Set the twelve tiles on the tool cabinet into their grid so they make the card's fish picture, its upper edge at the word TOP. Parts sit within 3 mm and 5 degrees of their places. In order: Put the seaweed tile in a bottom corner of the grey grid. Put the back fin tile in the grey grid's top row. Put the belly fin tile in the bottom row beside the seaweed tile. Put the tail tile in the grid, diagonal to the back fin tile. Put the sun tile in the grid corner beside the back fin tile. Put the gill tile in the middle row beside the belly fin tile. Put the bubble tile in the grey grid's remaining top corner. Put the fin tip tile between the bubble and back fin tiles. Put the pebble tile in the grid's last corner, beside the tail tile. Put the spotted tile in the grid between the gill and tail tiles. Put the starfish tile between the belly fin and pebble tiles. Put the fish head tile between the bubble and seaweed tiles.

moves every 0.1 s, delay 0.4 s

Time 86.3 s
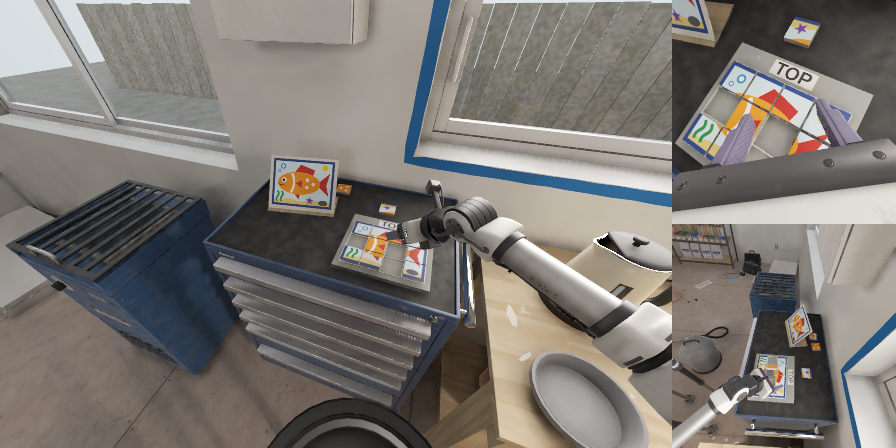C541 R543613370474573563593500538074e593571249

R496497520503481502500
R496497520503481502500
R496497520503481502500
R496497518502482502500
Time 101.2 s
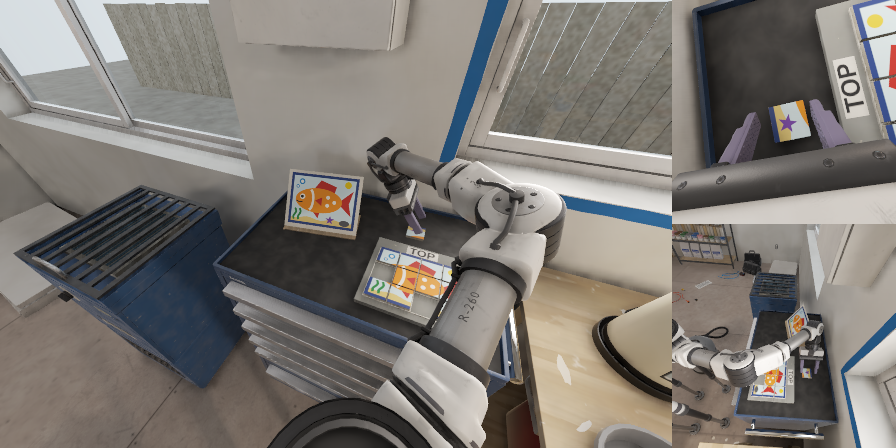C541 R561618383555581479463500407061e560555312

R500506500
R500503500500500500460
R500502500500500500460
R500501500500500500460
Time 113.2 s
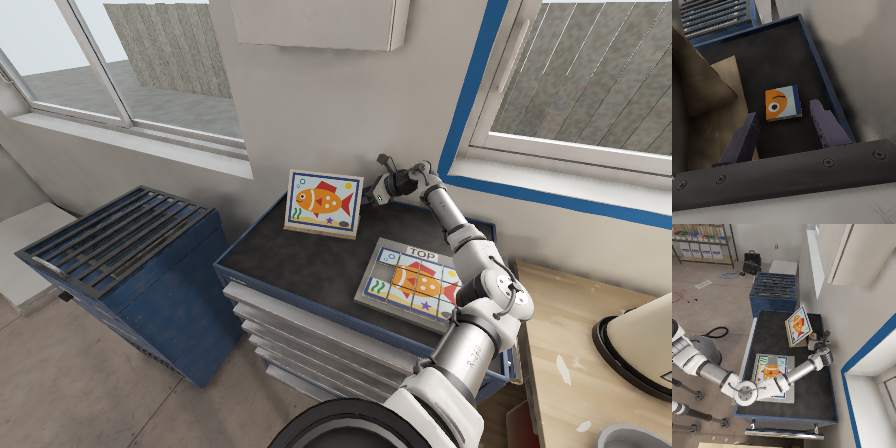C541 R514621418424556534541500591061e568595308

R494504503
R487507505
R486509506
R488508505
R492506504
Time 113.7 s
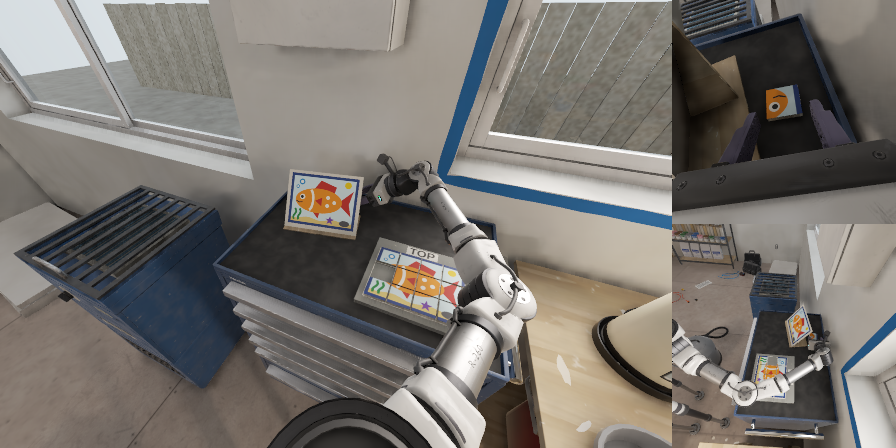C541 R514620418424556534541500591061e568594308

R495504503
hold
R500501500
R500501500500500500460
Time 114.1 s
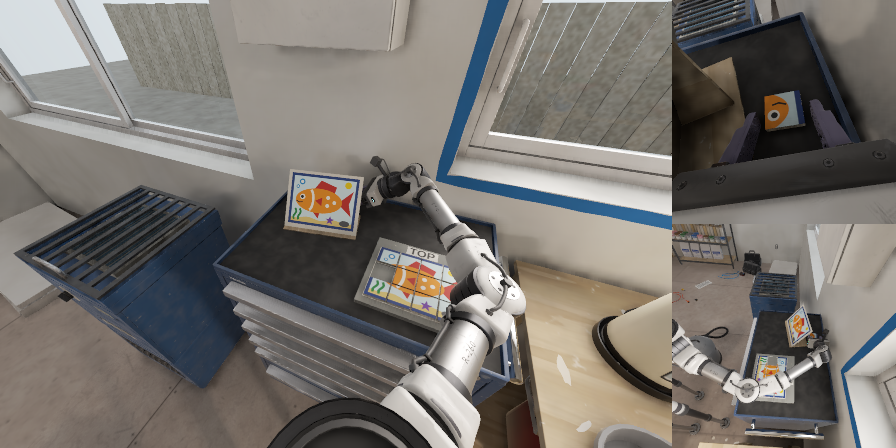C541 R508624420424556534541500591061e565596310

R500501500500500500460
R500500500500500500460
R500500500500500500460
R500500500500500500490
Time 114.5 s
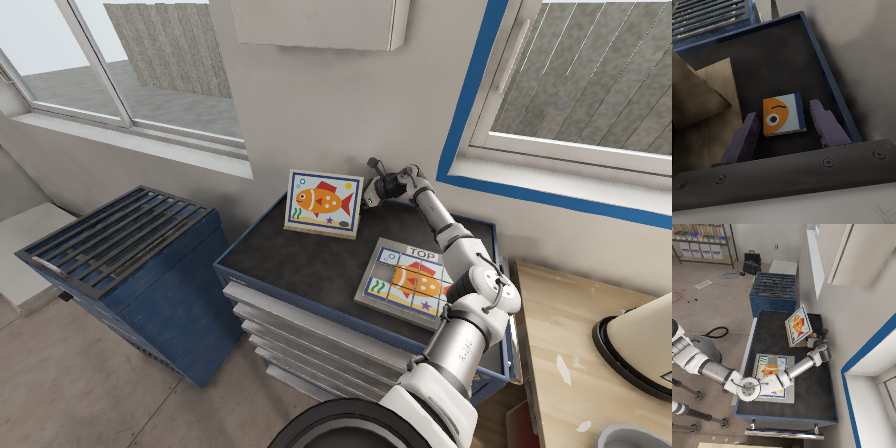C541 R507625420424556534541500591061e564596311

R500500500500500500490
R500500500500500500490
hold
hold
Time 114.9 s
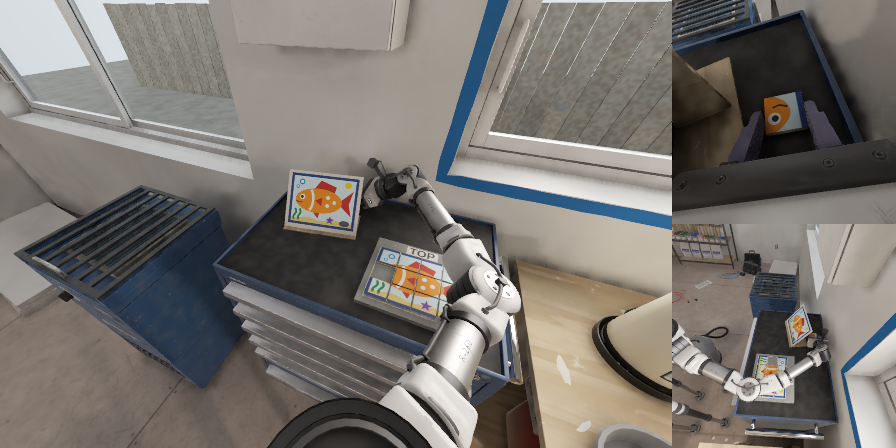C541 R507625420424556534541500591049e564596311

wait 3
R504495498
R508491496
R513490494
R517491492
R525490486500499500500
R534487479500498500500
R538486471500496501500
R538488465500493501500
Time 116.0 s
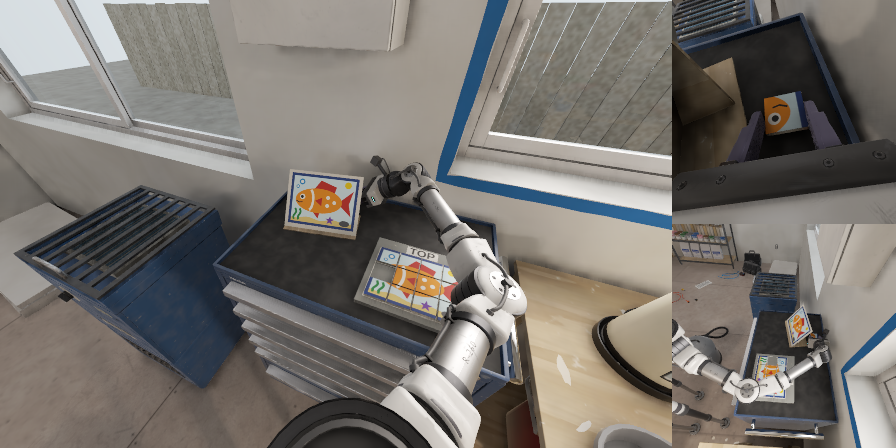C541 R511622419425556534541500591049e567595308

R534491460500490500500
R529493459500488500500
R521494461500486500500
R512496464500484500500
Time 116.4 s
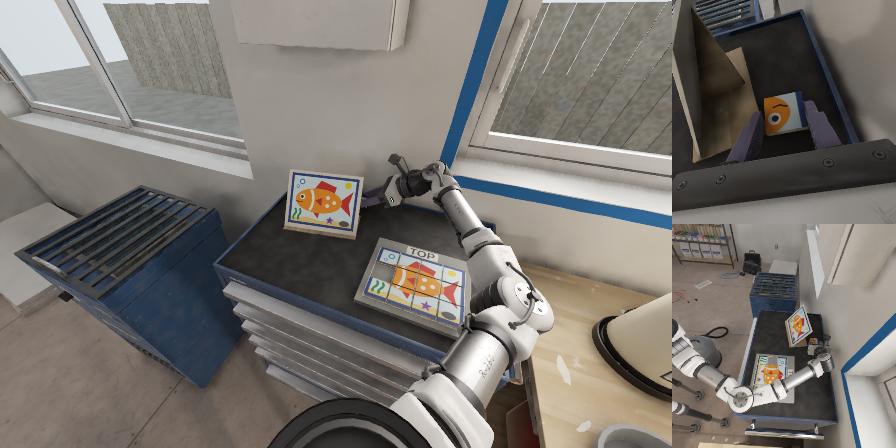C541 R523618411424556532539500592049e573594302

R504497467500481500500
R499499470500480500500
R496499471500479500500
R496499471500479500500
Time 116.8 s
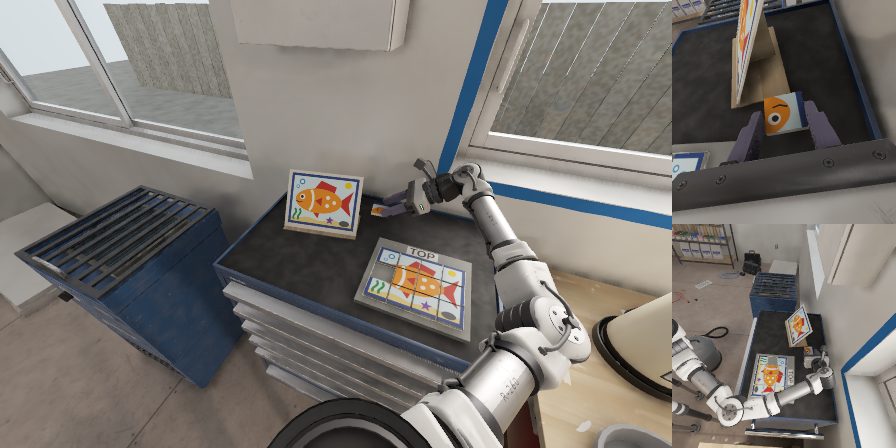C541 R535614395419556520524500597049e579594293

R496499471500479500500
R496499472500480500500e498495505
R496499473500480500500e499491503
R496499474500480500500e500484504
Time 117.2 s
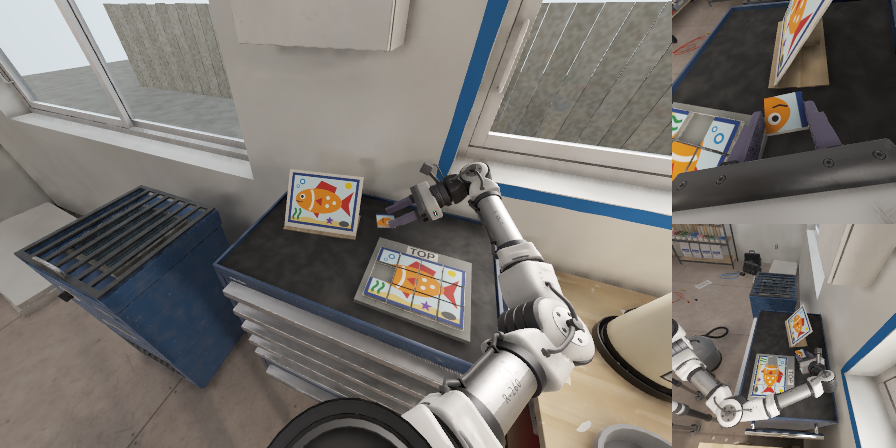C541 R536613382417556498497500600049e579594294

R495500475500479500500e499479505
R495500477500480499500e499475505
R495500478500480499500e497476507
R495500479500480500500e496477507
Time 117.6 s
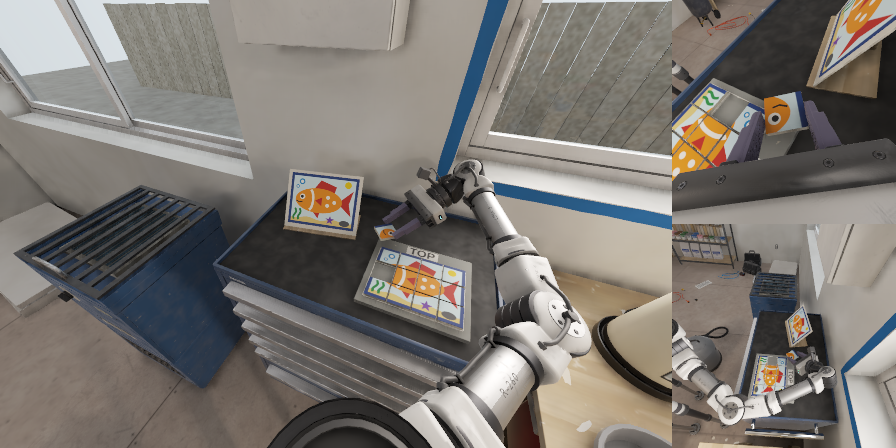C541 R534613371421556475469500595049e578592295

R494500479500480500500
R494503479500480500500e494471506
R495501479500480500500e492460506
R495501480500480500500e489460507
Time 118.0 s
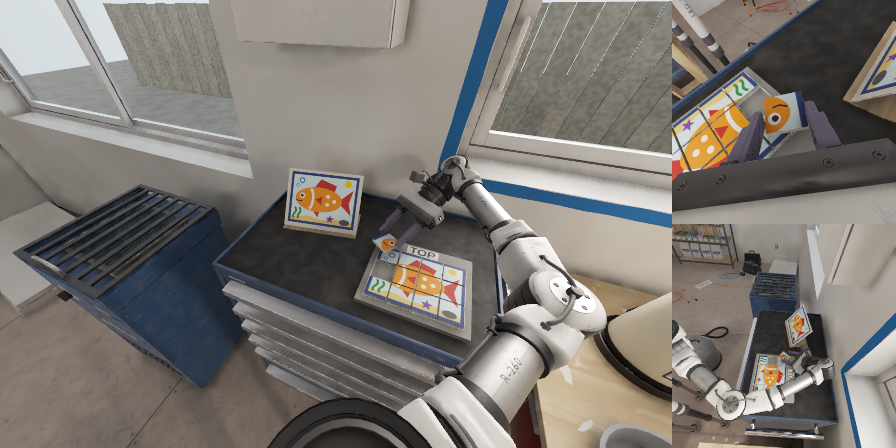C541 R533612361432556453443500582049e578582297

R495505483500481500500e486469511
R497508488500483500500e485475512
R499509494500487500500e487485511
R500508498500491500500e490493509
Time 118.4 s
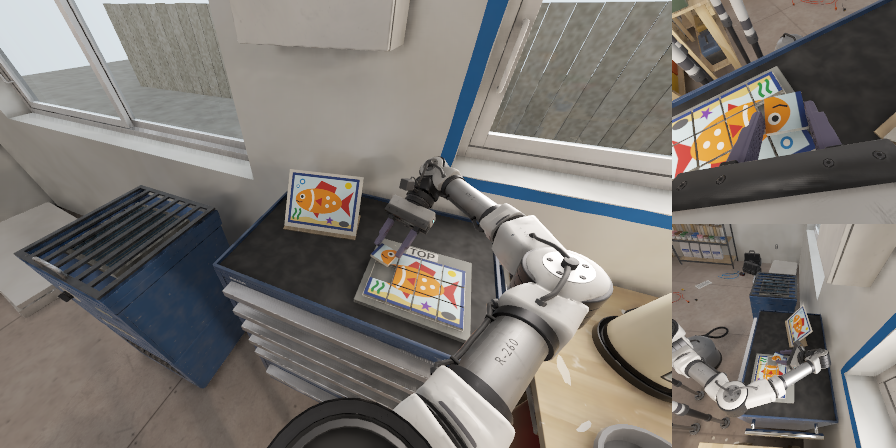C541 R530613351450556434420500560049e574567301

R500505499500495499500
R500502500
hold
hold
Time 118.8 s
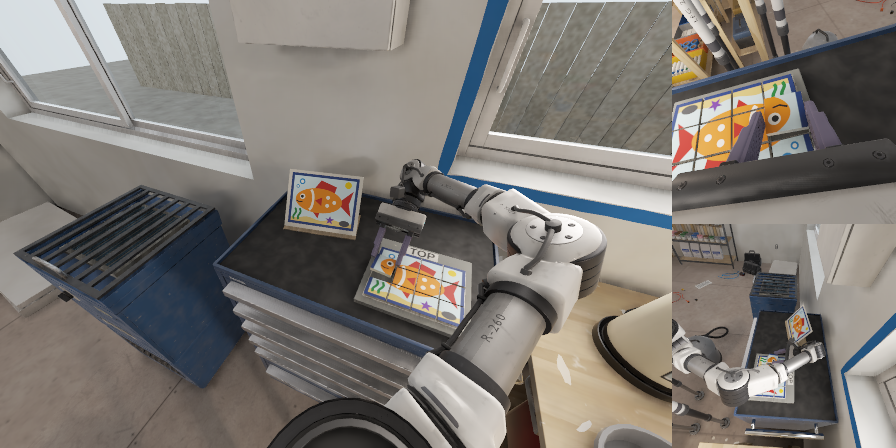C541 R529616346465556424409499541049e569560305

R500504499
R501507499500499500500
R501507499
R501505500
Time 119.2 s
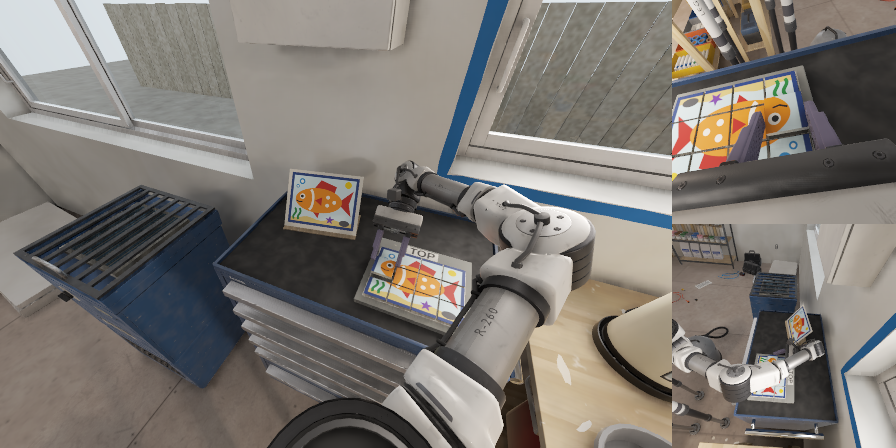C541 R529617346468556423408500539049e568560306

R500504500500500499500
R500503500
hold
hold
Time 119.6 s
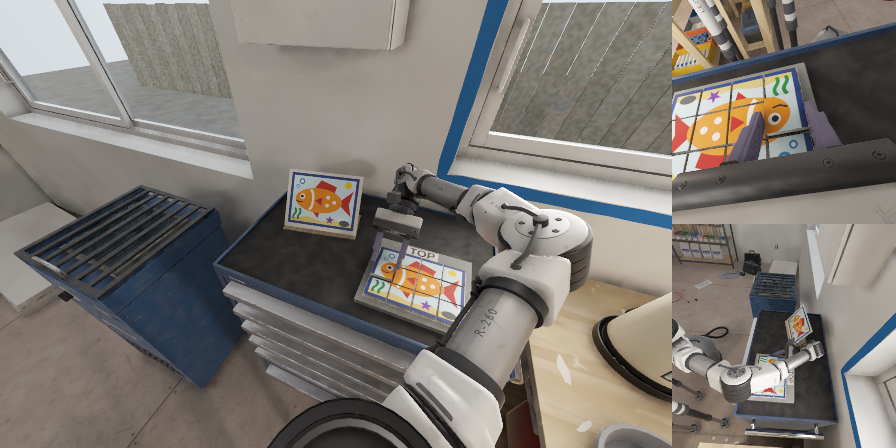C541 R530619346469556423407500538049e568561306

R500500500500500500510
R500500500500500500507
hold
hold
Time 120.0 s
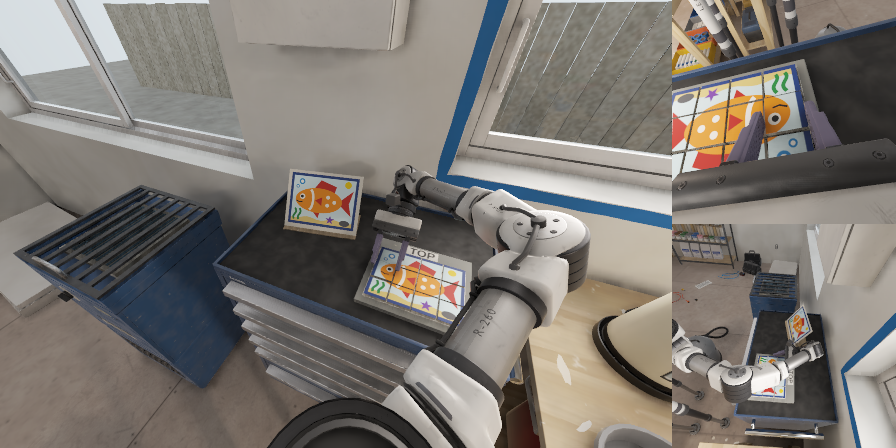C541 R530620346469556423407501538049e568561306

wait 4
R500492500500500501500
R501483499500501501522e500488496
R508480498501505501500e504483490
R516484496501509500540e509486484
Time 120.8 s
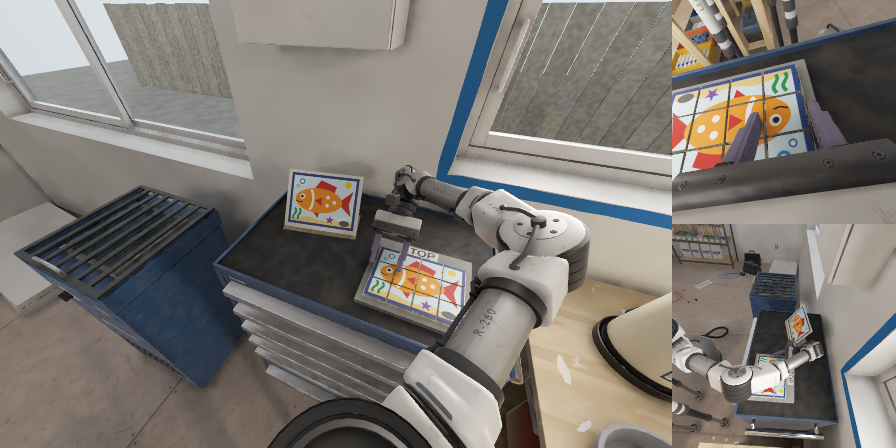C541 R530620346469556423407501538056e568561306

R525488494501514500540e516490476
R531489492500517500540e518491471
R534487492501519500536
R535486492501519499500
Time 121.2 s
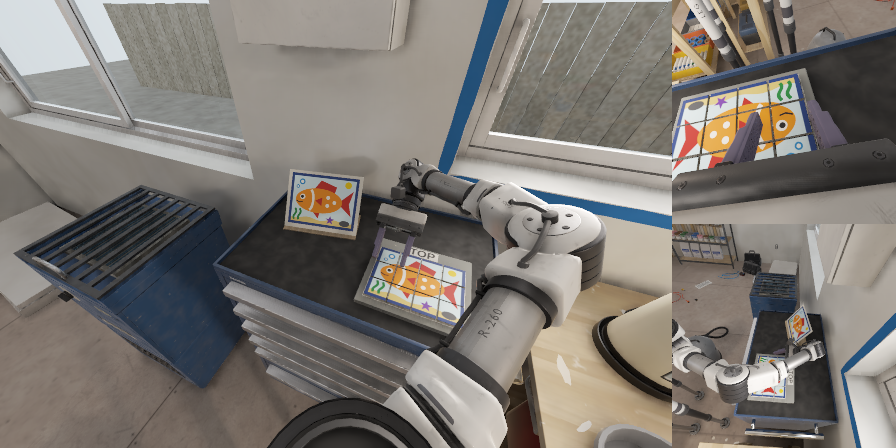C541 R532615345465557425409500542056e569558304

R535485492501519499500
R535485492500519499500e512491471
R534485492500518499500e509489472
R534485492500518499500e508491473
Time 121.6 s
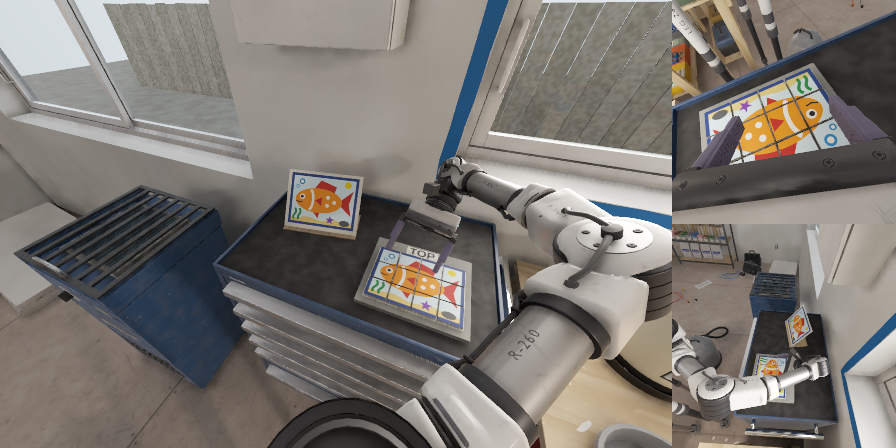C541 R544609342449558436422499562109e576554293

R531486493501518499500e507492473
R528488494501518499500e506493475
R520490495500516500500e504493479
R514494497500513500500
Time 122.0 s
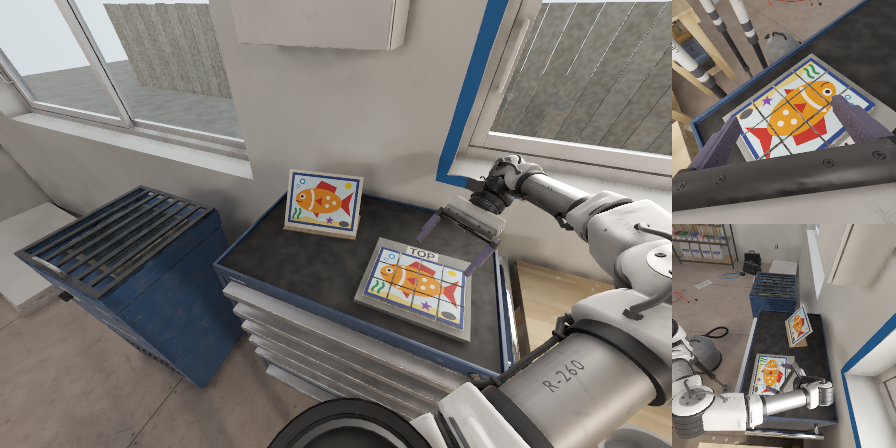C541 R559603339435559452441500581110e581550281

R507497499500507500500
R502499500
hold
hold
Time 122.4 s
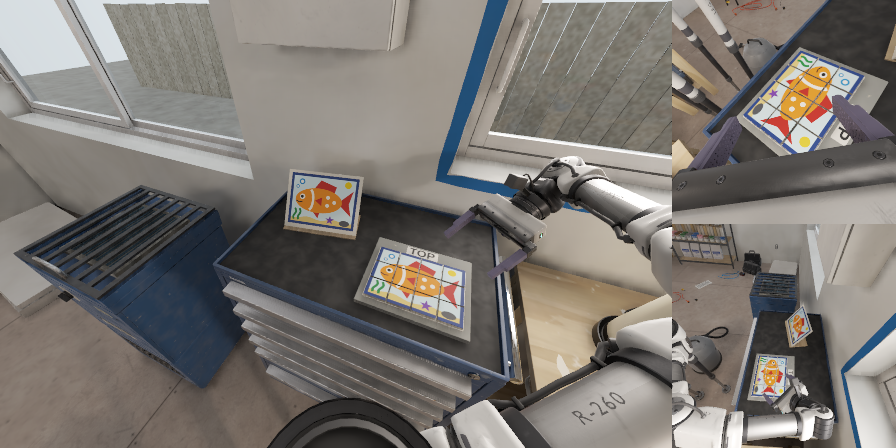C541 R569599337426560470462500593110e583547271

hold
hold
hold
hold
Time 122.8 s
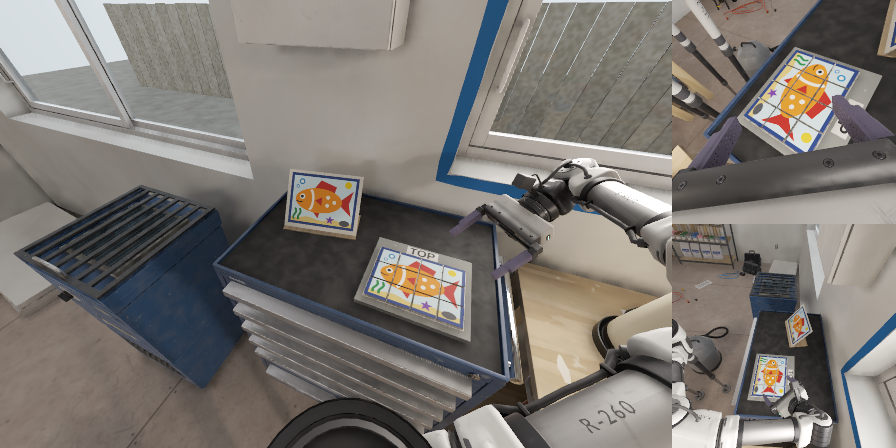C541 R570598337425560473466500594110e584546268

hold
hold
hold
hold
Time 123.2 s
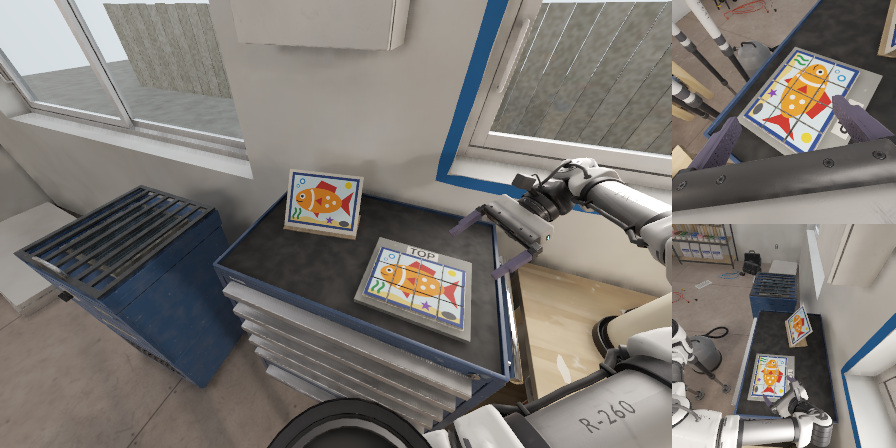C541 R570598337425560473466500594110e584546269

hold
hold
hold
hold
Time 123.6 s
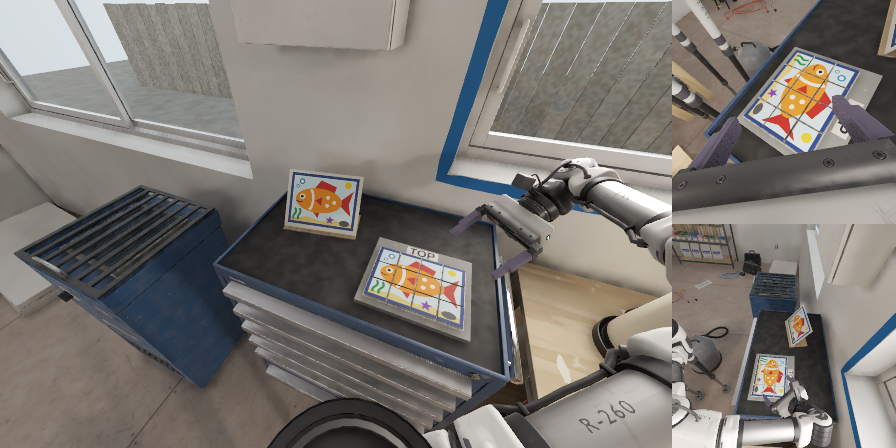C541 R570598337425560473466500594110e584546269

done
